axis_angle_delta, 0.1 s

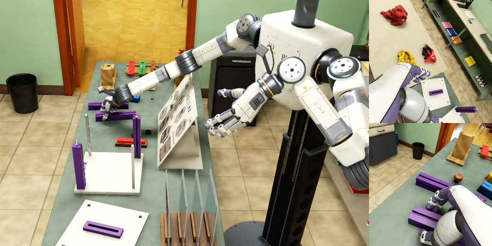R 503 -714 24, 40 -15 -91, -35 -94 0, 40, tips 15 19 124, 23 74 125, 6 75 125, -10 40 66, -22 39 60. L 530 174 546, 37 -79 -49, -72 -58 39, 96, tips 15 12 123, 21 -106 124, 4 -106 125, -13 -107 122, -28 -104 102. Base. Camera 1145 944 1134, -47 -70 -54, -85 53 5

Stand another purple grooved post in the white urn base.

right position: 0.0 0.0 -0.3; rotation: -0.93 0.11 -0.34 0.1; gripper: 4.0; thumb: 0.0 0.0 0.0; middle: 0.0 0.0 0.0; ring: 0.0 -0.1 0.0; little: 0.0 0.0 0.0
left position: 0.0 0.0 0.0
base: 0.0 0.0 0.0
